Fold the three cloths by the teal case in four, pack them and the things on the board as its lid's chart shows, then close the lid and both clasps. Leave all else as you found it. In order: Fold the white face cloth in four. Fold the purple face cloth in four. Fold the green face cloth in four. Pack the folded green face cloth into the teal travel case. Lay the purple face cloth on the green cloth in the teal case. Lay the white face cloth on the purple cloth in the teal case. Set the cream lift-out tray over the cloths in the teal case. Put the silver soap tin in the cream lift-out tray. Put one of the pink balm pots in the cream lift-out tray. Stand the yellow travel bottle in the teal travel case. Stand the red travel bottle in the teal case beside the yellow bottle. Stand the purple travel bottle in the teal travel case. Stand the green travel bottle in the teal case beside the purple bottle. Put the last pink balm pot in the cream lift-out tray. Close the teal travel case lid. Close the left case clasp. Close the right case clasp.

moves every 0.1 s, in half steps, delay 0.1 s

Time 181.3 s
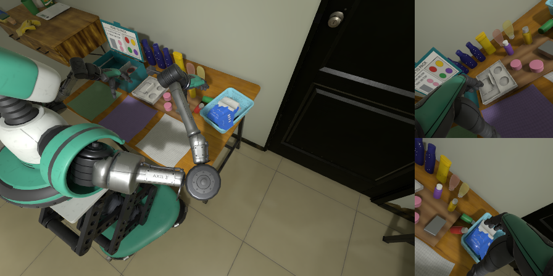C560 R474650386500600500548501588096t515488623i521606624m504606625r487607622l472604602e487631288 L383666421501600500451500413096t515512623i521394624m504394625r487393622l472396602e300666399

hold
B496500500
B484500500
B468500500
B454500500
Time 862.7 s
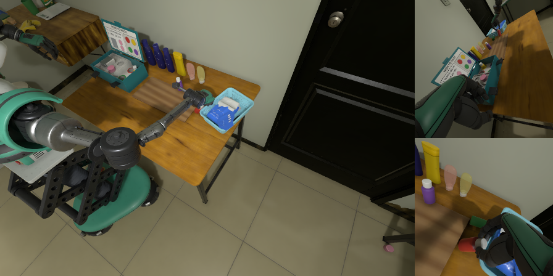C560 R478687404480597514556500583015t516533623i524562624m506564625r490540565l479539558e431618309 L277654475518598500402518498021t515471625i521435625m504435626r487434622l472432609e198594411

Rm499482492r500500497l501501498
Rt501523491i498489497m500485494r500500497l501500498
Rt500518494i498493498m501487495l500500498
Rt500517494m500488495r500500497l500500498
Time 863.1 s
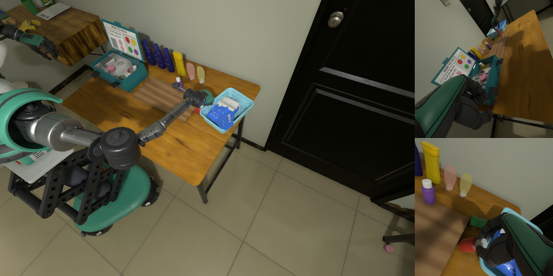C560 R478687405480597514556500583013t516534623i524560624m506563625r490540561l479540555e431618309 L277654475518598500402518498021t515471625i521435625m504435626r487434622l472432609e198594411

Rt500516495i499494498m500489495l500500498
Rt500515495i499495498r500501497l500501498
Rt500514496m500490496l500501498
Rt500513495i499496498
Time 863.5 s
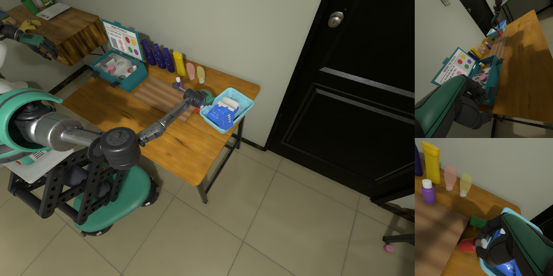C560 R478687404480597514556500583014t515533624i524560624m506563625r490541558l479540552e431618309 L277654475518598500402518498021t515471625i521435625m504435626r487434622l472432609e198594411

Ri499496499r500501499l500501499
hold
R500496500t500517494i499494498m500489495r499501499l500501499
R498490499r499501499
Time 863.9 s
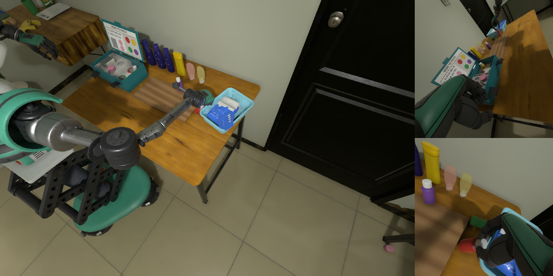C560 R478687405480597514556500583014t515533623i524560624m506563625r490541557l478541551e431618309 L277654475518598500402518498021t515471625i521435625m504435626r487434622l472432609e198594411

R498484499
R498478499499500497500r500501499
R497474501497500497500
R494474504496498494500
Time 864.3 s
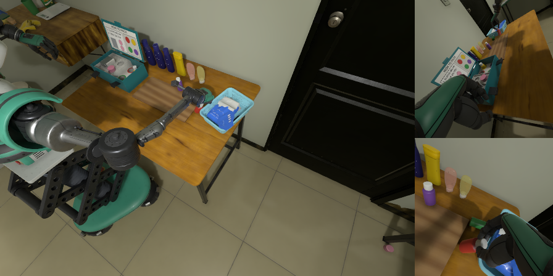C560 R478684404481597513556500583013t515533623i524559624m506563625r490542556l478542551e430618309 L277654475518598500402518498021t515471625i521435625m504435626r487434622l472432609e198594411

R491478507495498491500t500519494m499488495r500501500
R490480509494498489500t501522492i498493497m499487494
R486480512493498491500t501524491i498491497m499485494
R484482513493498491500t501524490m500485493
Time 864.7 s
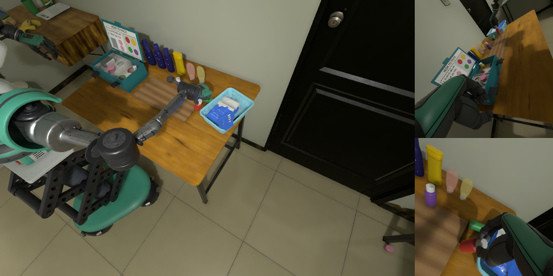C560 R477679406487599509555500584013t515533623i523559624m506563625r490543556l478542551e430617308 L277654475518598500402518498021t515471625i521435625m504435626r487434622l472432609e198594411

R480486516493498491500
R478488517493498491500t501522491
R480490517493498491500
R484492513495498491500t501520492i499493497m499486494
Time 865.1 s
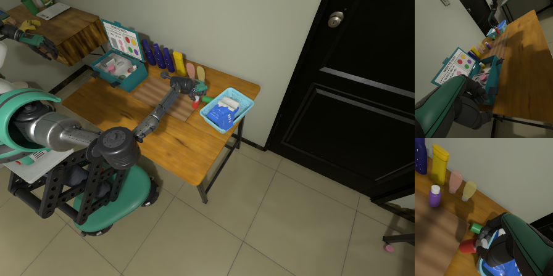C560 R473677409493600504554500584013t515533623i523559624m506563625r490543556l478542551e431617309 L277654475518598500402518498021t515471625i521435625m504435626r487434622l472432609e198594411

R489494511498498495500t500519493m499487494
R494496504499500497500
Ri498494498
R500500500
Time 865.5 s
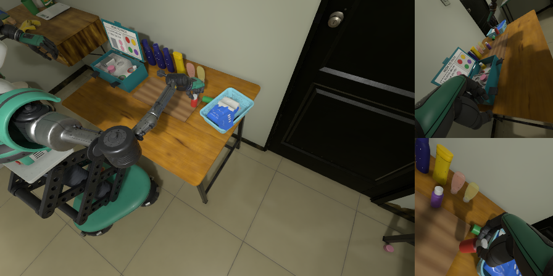C560 R471676410497600502553500585013t514533623i524559624m506563625r490543556l478542551e431617310 L277654475518598500402518498021t515471625i521435625m504435626r487434622l472432609e198594411

hold
R495500502500498500500
R483496510499496497500
R465494520498492495500
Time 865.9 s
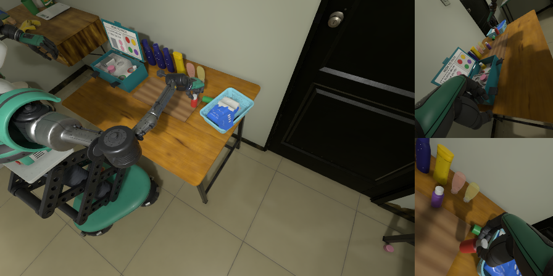C560 R470676411497600502552500585013t514533623i523559624m505563625r490543556l478542551e431617310 L277654475518598500402518498021t515471625i521435625m504435626r487434622l472432609e198594411

R448492530496488490500
R437492536495486487500
R433490539497486488500
R433490539496486490500
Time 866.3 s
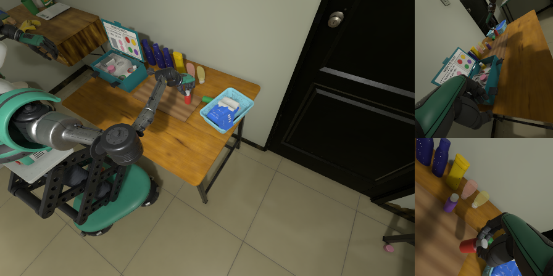C560 R460674417505600499545499589013t514533623i523559624m505563625r490543556l478542551e432618312 L277654475518598500402518498021t515471625i521435625m504435626r487434622l472432609e198594411

R433488541496486490500
R434488542496486490500
R435488540498486490500
R436488538499486493500
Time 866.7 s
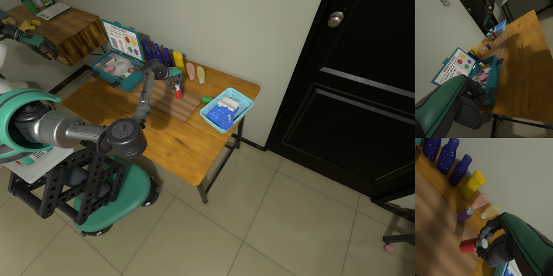C560 R447672426513599497536498593013t514533623i523559624m505563625r490543556l478542551e433619318 L277654475518598500402518498021t515471625i521435625m504435626r487434622l472432609e198594411

R436486538500486496500
R435484540499486497500e504500541
R435484540500486496500
R438482539500486496500
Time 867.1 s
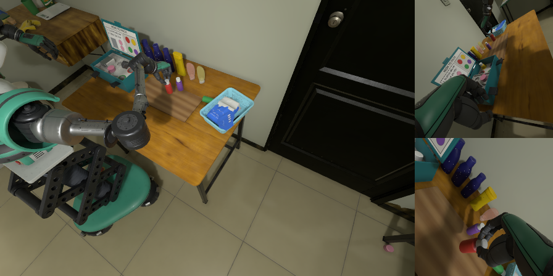C560 R433669434516599498526498597013t514533623i523559624m505563625r490543556l478542551e434621326 L277654475518598500402518498021t515471625i521435625m504435626r487434622l472432609e198594411

R438484539500486496500
R437484541500486496500
R437484541502486496500i499492497m500486494
R437484541502486496500e495498552
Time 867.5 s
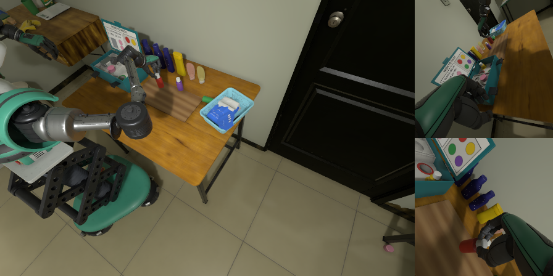C560 R419666443520598500515497599013t514533623i523559624m505563625r490543556l478542551e434622338 L277654475518598500402518498021t515471625i521435625m504435626r487434622l472432609e198594411

R437484541500486496500
R439484541500486496500
R440486544501484498500
R442484545502484501500
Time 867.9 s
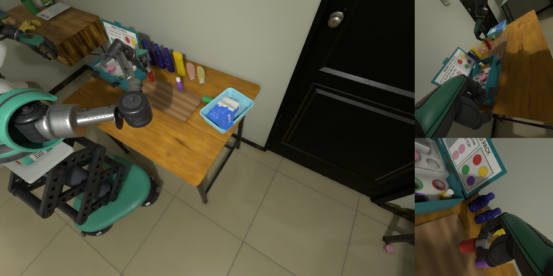C560 R408663451523597502506497600013t514533623i523559624m506563625r490543556l478542551e433622347 L277654475518598500402518498021t515471625i521435625m504435626r487434622l472432609e198594411

R442484545502484501500
R444486546502484501500
R443488547503484499500e479494554
R443488547503484499500e477492553
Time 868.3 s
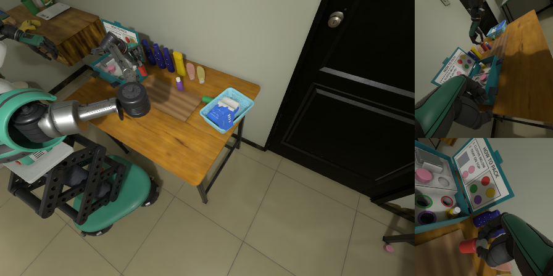C560 R394660462522597506493496600013t514533623i523559624m506563625r490543556l478542551e428622361 L277654475518598500402518498021t515471625i521435625m504435626r487434622l472432609e198594411

R445490548502484501500e476494553
R444494550502484501500
R439498552502488501500t500518493i499495498
R435500555502490501500i499499499
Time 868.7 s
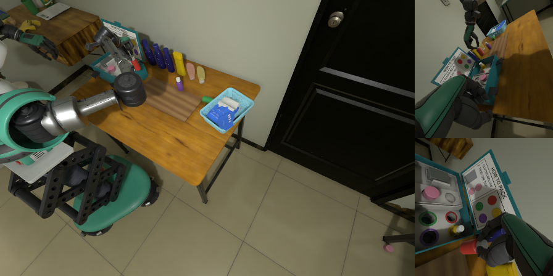C560 R384659472521597509483495598011t514534623i523555623m506563625r490543556l478542551e424621370 L277654475518598500402518498021t515471625i521435625m504435626r487434622l472432609e198594411

R435502557500490500500
R437504556501490498500
R447506549503490499500t500520492i500496499m500483492
R459514541502490501500e464500535
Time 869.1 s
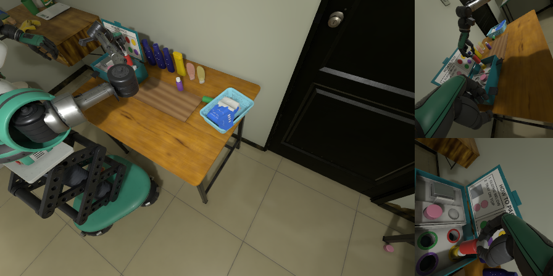C560 R371660483521597510476495597011t514534623i522556622m506564626r490543556l478542551e414622383 L277654475518598500402518498021t515471625i521435625m504435626r487434622l472432609e198594411

R474530530
R486540522502496501500
R495548513t500519494i499498500m498484493
R499540506t499512496i500501501m499487494
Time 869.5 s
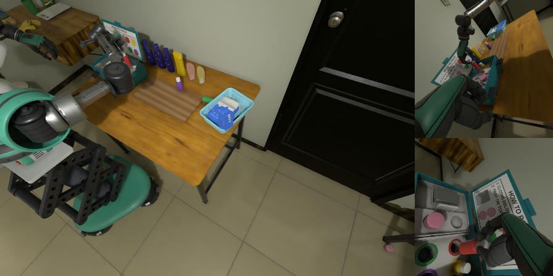C560 R366666490520597511472495596011t514534623i523555623m507564626r490543556l478542551e408623388 L277654475518598500402518498021t515471625i521435625m504435626r487434622l472432609e198594411

R500522500t499512497m499487495
Rt499511497i500502501m499488495
Rt499511497m499489495
Rt499510497
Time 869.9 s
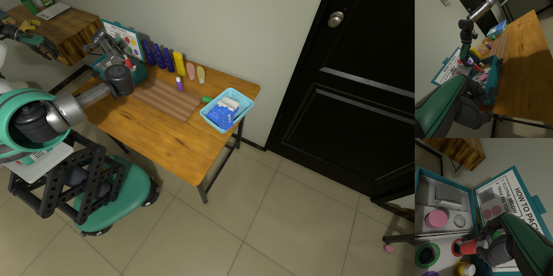C560 R366671490520597512472494596013t514533624i523557624m506564626r490543556l478542551e407626388 L277654475518598500402518498021t515471625i521435625m504435626r487434622l472432609e198594411

R500500500t499509497
Rt499508497i500501500m499490496
R499502502t498506498m499492497
R497506501498502499500t499505499m500493498
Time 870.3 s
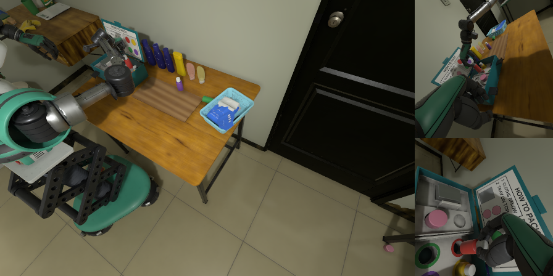C560 R366671490520597512472494596014t514532624i523558624m506563625r490543556l478542551e407626388 L277654475518598500402518498021t515471625i521435625m504435626r487434622l472432609e198594411

R496510500t500507498m500493497
R496512500t500508498i500499500
R500512500501500498500t500509498m500492497
R500510500
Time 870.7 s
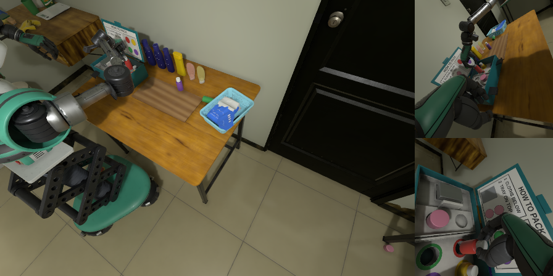C560 R365673490520597511472495596014t514531624i523558624m507563625r490543556l478542551e406627389 L277654475518598500402518498021t515471625i521435625m504435626r487434622l472432609e198594411

R500510500
R498510499
R500510500t500507498m499492497
R500510500m499493497
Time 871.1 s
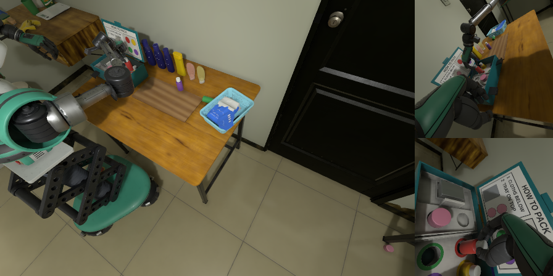C560 R365676490521597511472495596014t514532624i523558624m507563626r490543556l478542551e406628389 L277654475518598500402518498021t515471625i521435625m504435626r487434622l472432609e198594411

R500512500t500506498
R501512498
R501512498t500507498
R500510500t500510498i500499500m499492497
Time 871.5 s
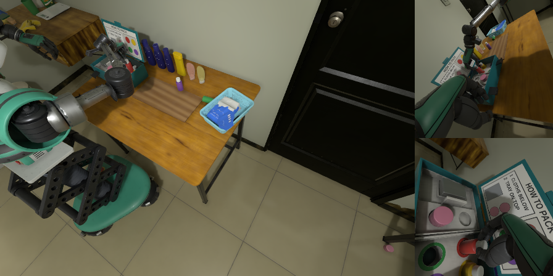C560 R365678490521597511472495596014t514531624i523558624m507563626r490543556l478542551e405629389 L277654475518598500402518498021t515471625i521435625m504435626r487434622l472432609e198594411

R500510500t500513496i500497499m499490496
R500510500t500515495i500496498m499489495
R500510500t500516495m500488495
R500510500t500516495i499497499m500487495
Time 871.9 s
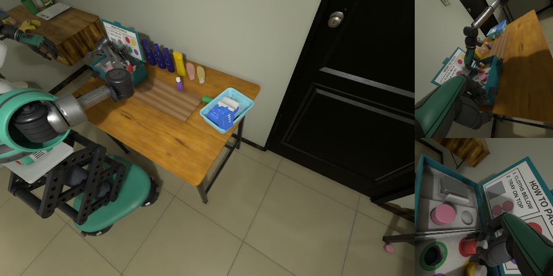C560 R365681490521597511472495596012t515533624i523556623m506563626r490543556l478542551e405630389 L277654475518598500402518498021t515471625i521435625m504435626r487434622l472432609e198594411

R498510499m499487494
R499510497
R501510498
R500512500t500511497i500499500m500489496
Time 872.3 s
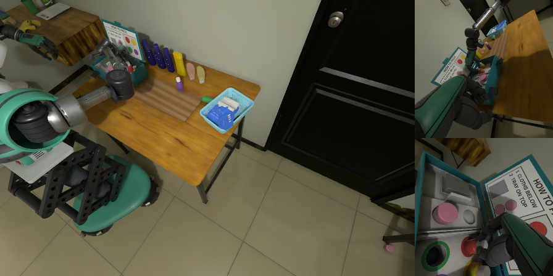C560 R365683490521597511472495596011t515533624i523556624m506563626r490543556l478542551e405632389 L277654475518598500402518498021t515471625i521435625m504435626r487434622l472432609e198594411

R500512500t499508498i500501500m501490496e499498502
R500510500
hold
R501504498m499491496
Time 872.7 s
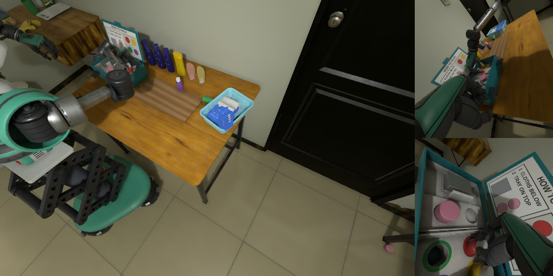C560 R365685490521597511472495596013t515532624i523557624m507563626r490543556l478542551e405632389 L277654475518598500402518498021t515471625i521435625m504435626r487434622l472432609e198594411

R500500500t499510497m499490496
Rt499509497m499491496
hold
hold
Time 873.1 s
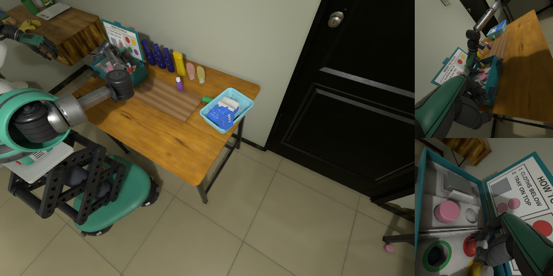C560 R365685490521597511472495596013t514532624i523557624m506563626r490543556l478542551e405632389 L277654475518598500402518498021t515471625i521435625m504435626r487434622l472432609e198594411

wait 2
Rt499506498m500494497
Rt500502499m500498499
Rt500499500i500501500m500501500
R501498498t500499500i500502500m500501500
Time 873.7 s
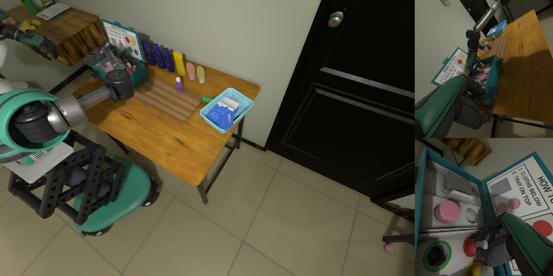C560 R365685490521597511472495596014t514531624i523557624m507564625r490543556l478542551e405632389 L277654475518598500402518498021t515471625i521435625m504435626r487434622l472432609e198594411

Rt500498500i500503500m500502500
Rt500498500i500503500m500502500
R500500500t500495500i500506501m500504500r500499502l500499501
Ri501507501r500498504l500498504
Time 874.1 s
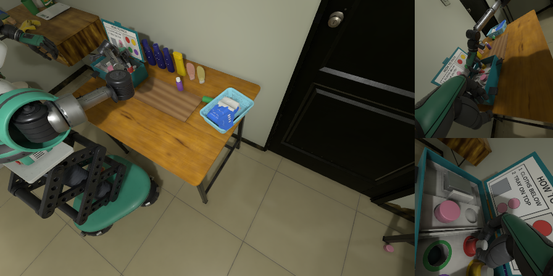C560 R365685490521597511472495596019t514529624i523560624m507566626r490543556l478542551e405632389 L277654475518598500402518498021t515471625i521435625m504435626r487434622l472432609e198594411

Ri501506501r500497505l501497504
Ri501504501r500499506l501499505
hold
Ri500502501r500500504l500500503
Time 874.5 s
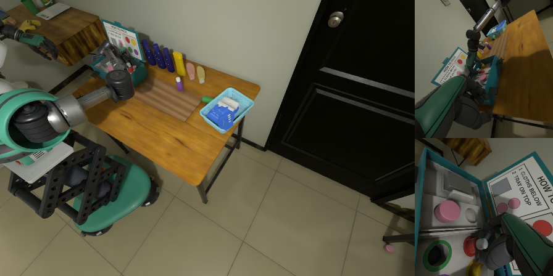C560 R365685490521597511472495596028t514525624i524567625m507569626r490540561l478539555e405632389 L277654475518598500402518498021t515471625i521435625m504435626r487434622l472432609e198594411

Ri500501500
Rr500500502l500500502
Rr500500501
R500494500
R500480500
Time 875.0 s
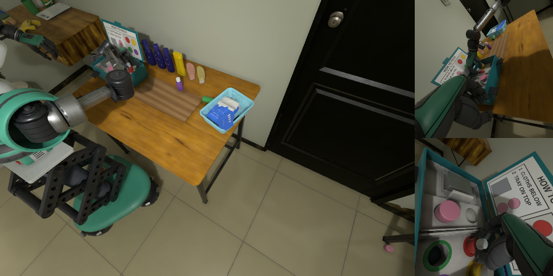C560 R365685490521597511472495596029t514525624i524568625m507569626r490541566l478539559e405632389 L277654475518598500402518498021t515471625i521435625m504435626r487434622l472432609e198594411

R499464497
R500450496499502502500
R505442489498506504500
R519440476498510506500
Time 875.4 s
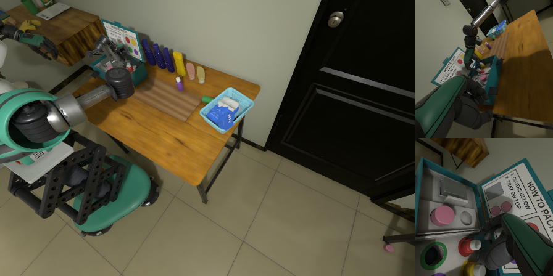C560 R365677490520597511473495596029t514525624i524568625m507569626r490540566l478539559e406629389 L277654475518598500402518498021t515471625i521435625m504435626r487434622l472432609e198594411

R528448464498510506500
R522468474
R508490491497502501500
R500500500
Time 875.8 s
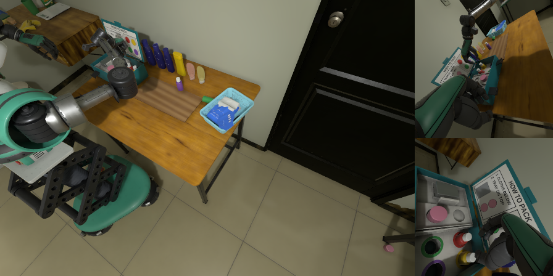C560 R369669484518598509479495598029t514525624i524568625m507569626r490540566l478539559e411626385 L278654475518598500402518498021t515471625i521435625m504435626r487434622l472432609e198594411

hold
R504496495500502500500t501496500i500504500m500503499
R527488477498506504500e525490478
R549480460499510508500
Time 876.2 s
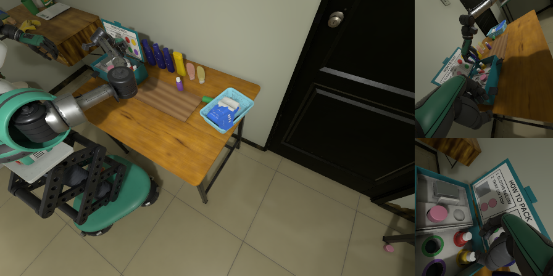C560 R369668484518598507480496598032t515523624i524571625m507571625r490540566l478539559e411626385 L277654475518598500402518498021t515471625i521435625m504435626r487434622l472432609e198594411

R559484458499514508500m500501500
R559492462498514506500
R562500467498514506500
R564500466497516507500
